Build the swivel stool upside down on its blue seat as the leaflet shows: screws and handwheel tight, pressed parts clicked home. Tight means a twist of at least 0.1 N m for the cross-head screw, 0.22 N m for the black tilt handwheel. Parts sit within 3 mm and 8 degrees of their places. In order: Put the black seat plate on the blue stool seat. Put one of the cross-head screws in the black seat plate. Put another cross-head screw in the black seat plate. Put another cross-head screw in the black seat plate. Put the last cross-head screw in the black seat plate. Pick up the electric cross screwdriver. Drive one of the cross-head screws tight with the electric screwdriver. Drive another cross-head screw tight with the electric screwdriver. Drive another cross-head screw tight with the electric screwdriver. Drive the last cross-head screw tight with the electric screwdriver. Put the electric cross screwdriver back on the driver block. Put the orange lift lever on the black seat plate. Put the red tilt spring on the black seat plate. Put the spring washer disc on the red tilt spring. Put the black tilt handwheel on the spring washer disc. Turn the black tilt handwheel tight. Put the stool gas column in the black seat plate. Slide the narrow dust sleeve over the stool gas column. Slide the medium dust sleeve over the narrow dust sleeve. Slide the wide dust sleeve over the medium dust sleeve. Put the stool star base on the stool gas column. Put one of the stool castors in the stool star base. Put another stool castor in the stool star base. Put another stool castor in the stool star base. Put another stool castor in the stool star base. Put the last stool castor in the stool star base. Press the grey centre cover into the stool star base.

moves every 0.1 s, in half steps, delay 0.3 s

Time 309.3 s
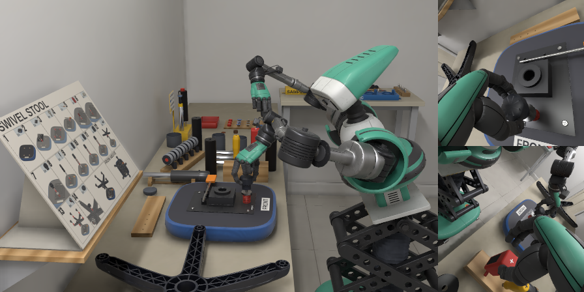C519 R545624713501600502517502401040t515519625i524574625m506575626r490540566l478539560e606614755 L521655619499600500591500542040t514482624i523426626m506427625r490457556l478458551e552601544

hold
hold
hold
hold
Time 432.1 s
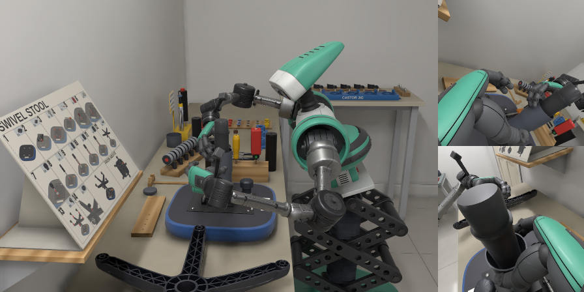C519 R500634624553565446429500430067t515505625i524587626m505587626r490543555l478542551e524610745 L492628579534514593594500465076t515499625i523408625m507408625r490460566l479461560e573652551

hold
hold
R500516500
R501532498
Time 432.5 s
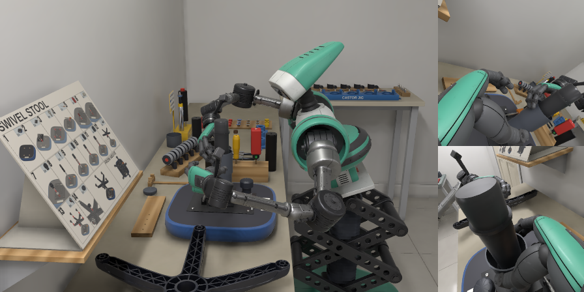C519 R500635624553565446429499430067t515505625i524587626m505587626r490543555l478542551e524611746 L492628579534514593594500465076t515499625i523408625m507408625r490460566l479461560e573652551

R501546498
R501552498498500499500
R502554501
R502548501e496520498
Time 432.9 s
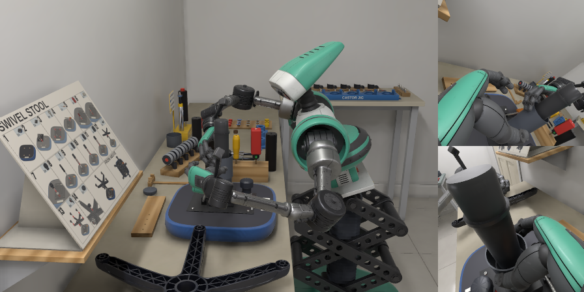C519 R500640624553565446429500430067t515505625i524587626m505587626r490543555l478542551e523612746 L492628579534514593594500465076t515499625i523408625m507408625r490460566l479461560e573652551

R500534500e497512496
R500522500m501494500e497510496
R500514500e499506497
R502510501
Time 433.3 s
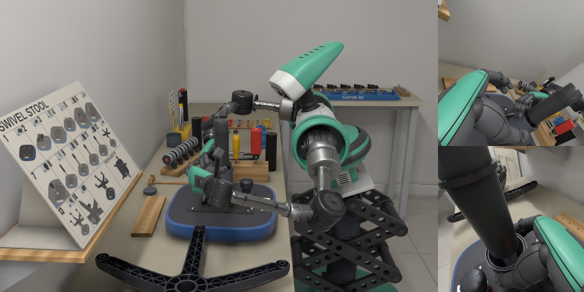C519 R500650624554564445429500430067t515505625i524587626m505587626r490543555l478542551e523618746 L492628579534514593594500465076t515499625i523408625m507408625r490460566l479461560e573652551

R502504501
hold
R500500500
hold
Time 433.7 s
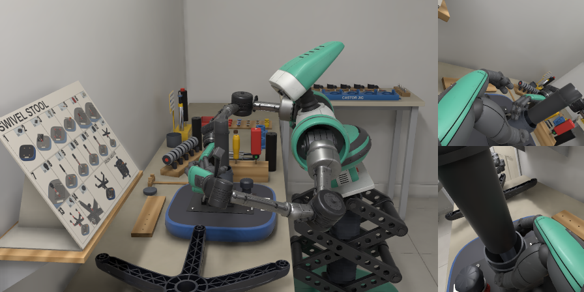C519 R501653624554564445429499430067t515505625i524587626m506587626r490543555l478542551e522620746 L492628579534514593594500465076t515499625i523408625m507408625r490460566l479461560e573652551

Rt500509500i500495500m500495500 L499498502t500503500i500498500m500497500
Rt500503500i500498500m500498500 L489494504502496505500t500508500i500492500m500491500
Rt500499500i500501500m500501500 L478490505504492511500t500510499i500490500m500489500e485516508
Rt500499500i500502500 L461484508507488517500m500492500e473526514
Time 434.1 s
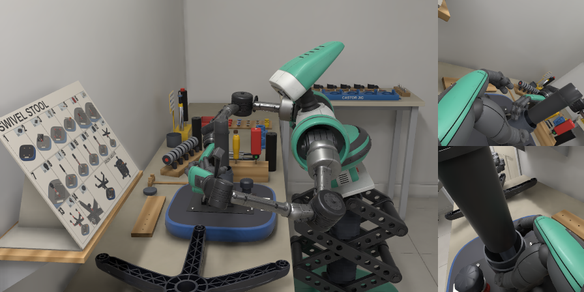C519 R500654624554564445429499430067t515505625i524587626m506587626r490543555l478542551e522620746 L492628579534514593594500465076t515499625i523407625m507408625r490460566l479461560e573652551

Rt500499500i500502500m500502500 L449474509509486522500e467516513
R499498502t500498500i500503500m500503500 L448456502503492517500t500501500
Rt500494500i500506500m500507500r500499501l500499501 L453440491496500509500
Rt500493500i500507500m500508500r500499502 L463434485491504505500
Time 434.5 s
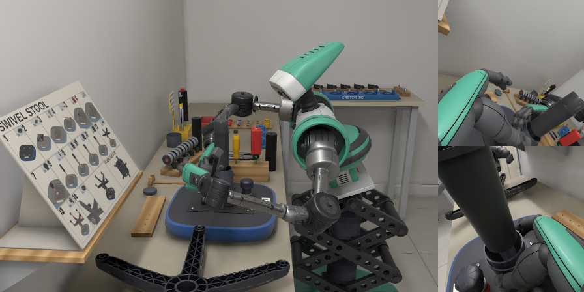C519 R501654624554564445429500430070t515503625i524589626m506589626r490543555l478542551e522620746 L485625581527513595595510471096t515508624i523397625m507397625r490460566l479461560e570655552

Rt500495500r500499505l500499504 L473438478491504500500
R497498501r500499504l500499504 L477444478492506498500e433464519
R495490506r500499507l501498506 L482452482492506498500e435472524
R488480512l501499504 L485460489494504499500
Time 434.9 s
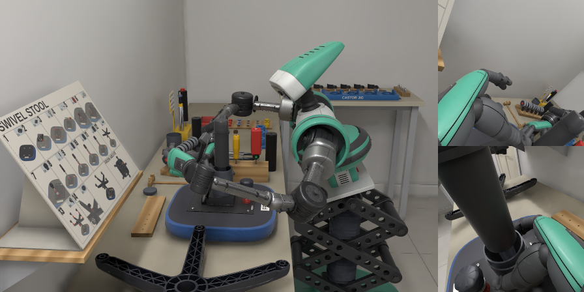C519 R500654624553564445429499430083t515497625i524595626m506596626r490542557l478541552e522620746 L476613579527518595594516470096t515509624i523397625m507397625r490460566l479461560e559646552

R482466520r500499505l501499504 L494474495496502500500
R475458528
R476458550498500504500
R480464575496502509500e523492562
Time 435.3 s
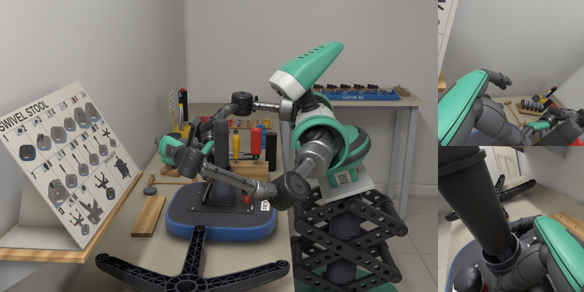C519 R498651626554564445429499430086t515496625i524597626m506597626r490541564l479539558e523620747 L472604575531523592593513466096t515509624i523397625m507397625r490460566l479461560e547638556

R491476593494504513500
R503488601493504514500
R510500596498500504500
R512502581505496489500
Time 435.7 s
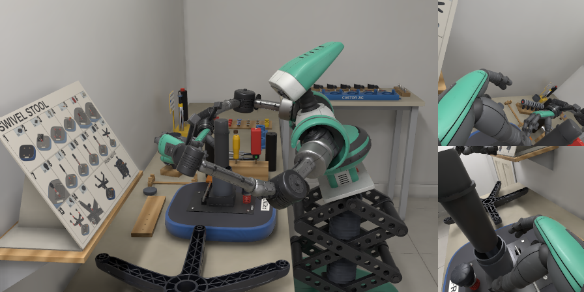C519 R493643638550566443428495431086t515496625i524597626m506597626r491540566l479539559e525619755 L472604575531523592593513466096t515509624i523397625m507397625r490460566l479461560e546637556

R512504559508494484500e518502527
R508502539506494487500
R504500520503496493500
hold
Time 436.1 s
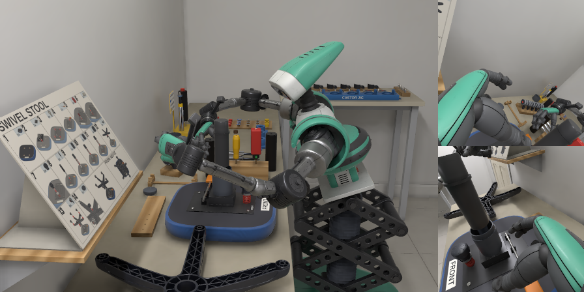C519 R495642657550565443428495431086t515496625i524597626m506597626r491540566l479539559e534622771 L473604576531523592593513466096t515509624i523397625m507397625r490460566l479461560e546637556

R502500501
hold
hold
R503488499e500516496 L503488499e492498507
R504470497e501534489 L507468499501500503500e485484517
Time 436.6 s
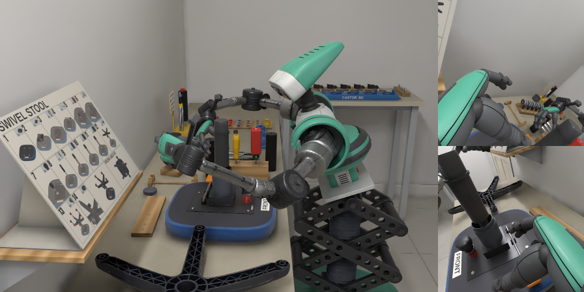C519 R496643661554564446429500429086t515496625i524597626m506597626r491540566l479539559e535621773 L472604575531523592593513466096t515509624i523397625m507397625r490460566l479461560e546637556

R504454500e508532479 L507450499e484464524
R504446502e511520472 L506444501e486448524
R502446501e511514468 L504446502e486442524
R500454500e511506468 L499456502e489444523
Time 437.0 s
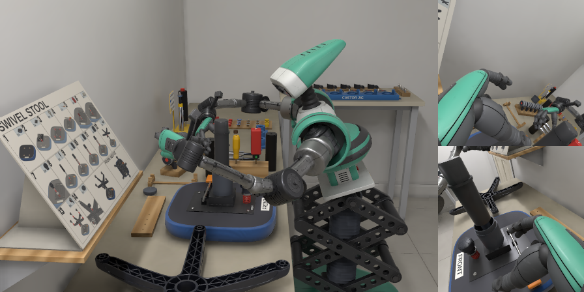C519 R496638661554565446429499429086t515496625i524597626m506597626r491540566l479539559e535625772 L473599575530523592593514466096t515509624i523397625m507397625r490460566l479461560e544636558

R498464499e513500468 L496464500e492446521
R498472499e516502468 L496472500e493448519
R498484499501500498500e516510466 L495484502499500497500e496458518
R497498501e510518474 L496498503e496480513
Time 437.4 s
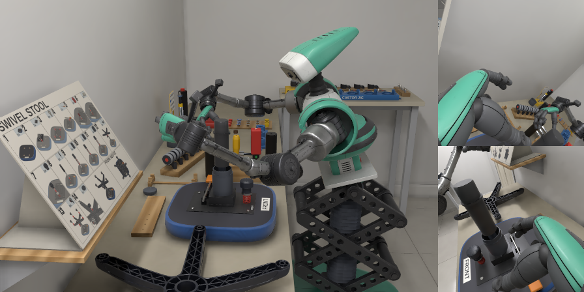C519 R497627661554565446429499429086t515496625i524597626m506597626r491540566l479539559e538628766 L474588575530523592593514466096t515509624i523397625m507397625r490460566l479461560e541625563

Re503516488 L497504501
hold
R500496500
hold
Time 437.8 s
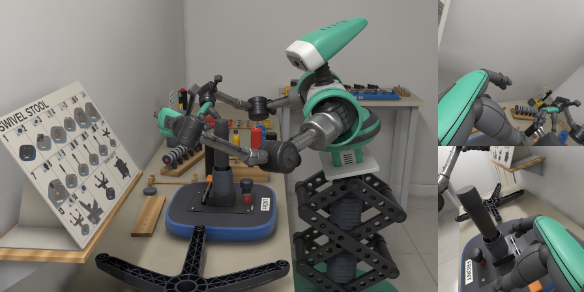C519 R496624661554564446429500429086t515496625i524597626m506597626r491540566l479539559e541629759 L473585575531523592593513466096t515509624i523397625m507397625r490460566l479461560e540616567

B499498500
L502498501 B495492500
B489482500
B483471500
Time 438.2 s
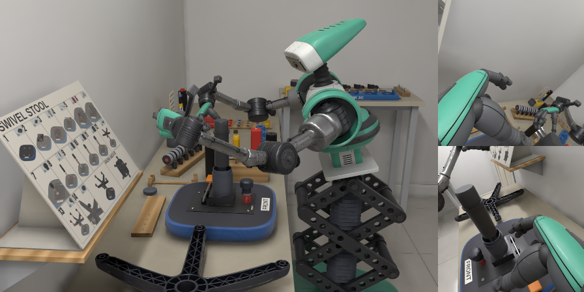C519 R496624661554564446429500429086t515496625i524597626m506597626r491540566l479539559e541630759 L472585575531523592593513466096t515509624i523397625m507397625r490460566l479461560e540617567

B478463500
B475457500
B473454500
B473454500
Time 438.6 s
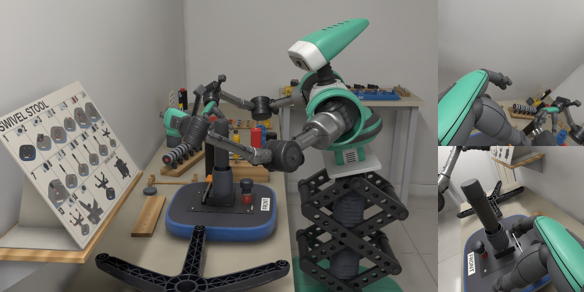C519 R502624669554565446429500429086t515496625i524597626m506598626r491540566l479539559e546630765 L478586583531523592593513466096t515509624i523397625m507397625r490460566l479461560e545617573

B475457500
B478462500
B482469500
B488479500
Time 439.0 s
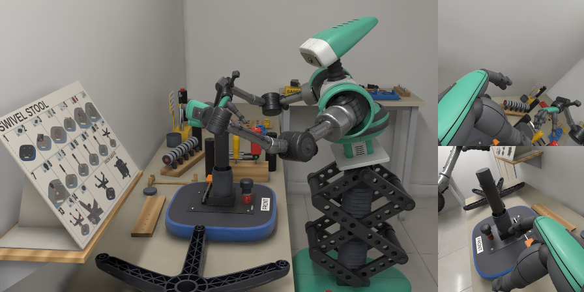C519 R516624688554564446429500429086t515496625i524597626m506597626r491540566l479539559e559630783 L492585603531523592593513466096t515509624i523397625m507397625r490460566l479461560e558617591

B494489500
B499492500
B500484500
B500469501
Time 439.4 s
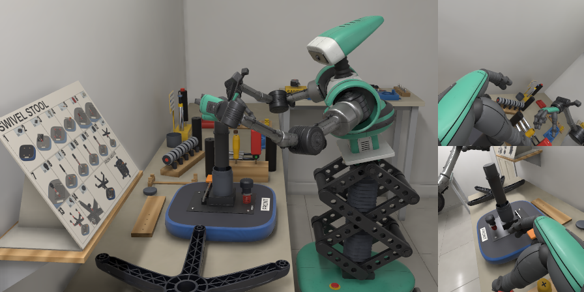C519 R524624700554564446429499429086t515496625i524597626m506597626r491540566l479539559e568630796 L500585614530524592593513466096t515509624i523397625m507397625r490460566l479461560e567617604

B500455500
B500445500
B500441500
B500442500
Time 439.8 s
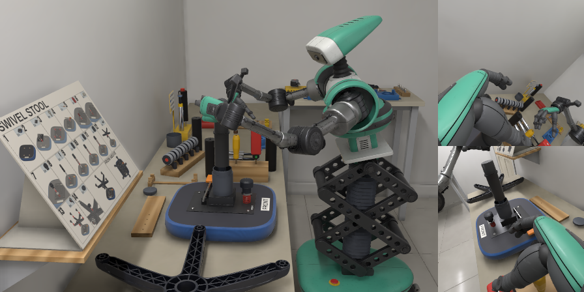C519 R524624706554565447429501429086t515496625i524597626m506598626r491540566l479539559e569630803 L500586620530522593593513466096t515509624i523397625m507397625r490460566l479461560e568617611

B500448500
B500457500
B500469500
B500484500
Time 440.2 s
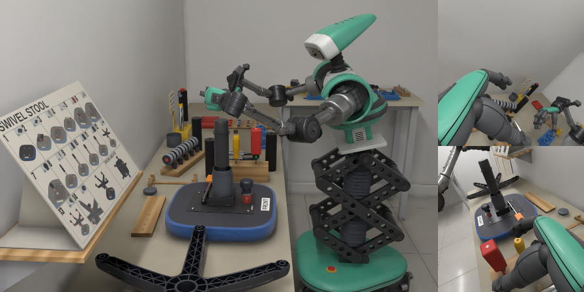C519 R527624733554564446429500429086t515496625i524597626m506597626r491540566l479539559e571630828 L503585648531523592593513466096t515509624i523397625m507397625r490460566l479461560e570617636

R500500491 B502492500
B505488500
B510476500
B515463500
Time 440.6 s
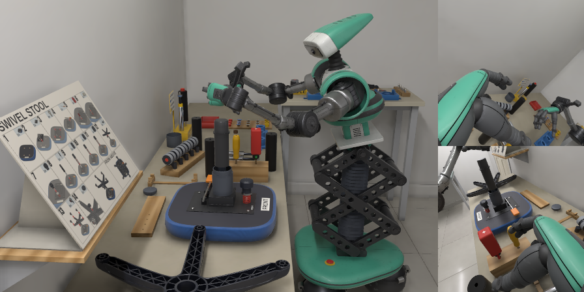C519 R528624745554564446429500429086t515496625i524597626m506597626r491540566l479539559e572630842 L504585660530524592593513466096t515509624i523397625m507397625r490460566l479461560e572617650

B520453500
B523446501
B524443501
B524442501
